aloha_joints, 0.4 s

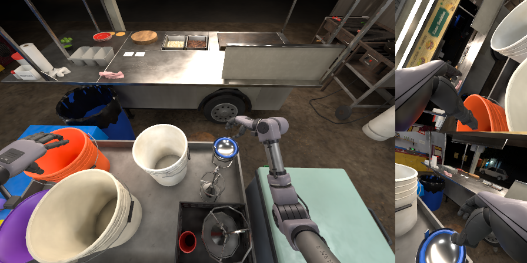R joints 28 17 91 47 -76 -5, 627 -267 282, 6 41 -91, 95 26 17, 44, tips 15 17 124, 23 76 125, 5 77 125, -13 76 122, -34 77 109. L joints 10 73 100 -103 44 150, 545 435 441, 46 19 -87, -79 54 -30, 96, tips 15 12 123, 26 -105 124, 5 -106 125, -16 -106 122, -40 -102 103. Torso joints 725. Base. Head -11 54. Camera 231 -14 893, 57 -11 -81, -19 -98 0
[0.180, 1.281, 1.752, -1.796, 0.767, 2.625, 1.00, 0.015, 0.012, 0.123, 0.026, -0.105, 0.124, 0.005, -0.106, 0.125, -0.016, -0.106, 0.122, -0.040, -0.102, 0.103, 0.493, 0.299, 1.590, 0.813, -1.332, -0.080, 0.46, 0.015, 0.017, 0.124, 0.023, 0.076, 0.125, 0.005, 0.077, 0.125, -0.013, 0.076, 0.122, -0.034, 0.077, 0.109, 0.725, 0.000, 0.000, 0.000, -0.189, 0.948]

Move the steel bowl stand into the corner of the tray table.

done
